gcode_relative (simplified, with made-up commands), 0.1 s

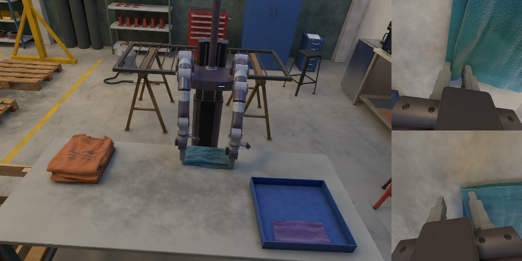R 593 -157 889, 17 1 -98, -98 0 -17, 42. L 589 145 850, 3 0 -100, -100 1 -3, 23. Base. Camera 1794 -79 1952, -81 0 -58, -4 100 5

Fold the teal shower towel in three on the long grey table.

T2 G91 G1 X3.4 Y-0.1 Z-0.2 A-0.2 B-0.4 C0.0 S27.9
